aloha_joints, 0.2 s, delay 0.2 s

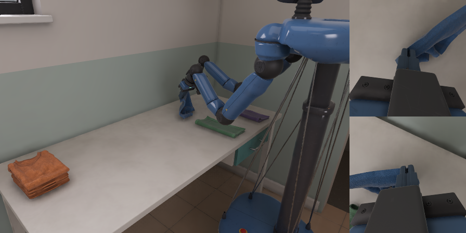R joints 1 38 85 16 -93 -24, 727 -169 960, 49 27 -83, 47 -88 0, 4. L joints -21 28 103 -2 -98 2, 633 10 959, 53 -17 -83, -31 -95 0, 4. Torso joints 601. Base. Camera -199 1295 1484, 52 -76 -40, -82 -57 2
[-0.368, 0.492, 1.800, -0.030, -1.707, 0.042, 0.04, 0.023, 0.662, 1.490, 0.282, -1.623, -0.423, 0.04, 0.601, 0.000, 0.000, 0.000]

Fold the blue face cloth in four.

[-0.367, 0.497, 1.798, -0.030, -1.711, 0.041, 0.04, 0.024, 0.663, 1.492, 0.283, -1.628, -0.423, 0.00, 0.601, 0.000, 0.000, 0.000]
